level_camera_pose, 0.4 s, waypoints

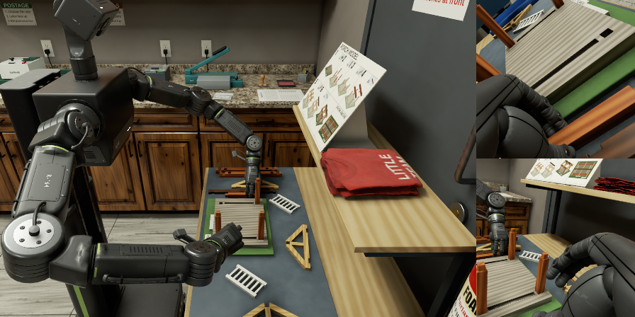R -37 603 635, -14 76 63, 76 -33 56, 34, tips 13 16 105, 20 62 105, 5 63 105, -8 34 56, -18 33 50. L 42 780 1077, -10 99 -4, -5 4 100, 14, tips 11 -24 105, 17 -50 106, 3 -52 105, -8 -34 55, -18 -33 50. Base. Camera 812, 0 50 87, 100 0 0
R491651409486576563576467556034t500500500i500500500m500500500r500500500l500500500 L510695519490599496495504600014t500500500i500500500m500500500r500500500l500500500 B500500500

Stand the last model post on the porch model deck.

Ri499500500m500501500r500500499l500501501 L511693519490599496495504600000t503480494i500511496m499503498
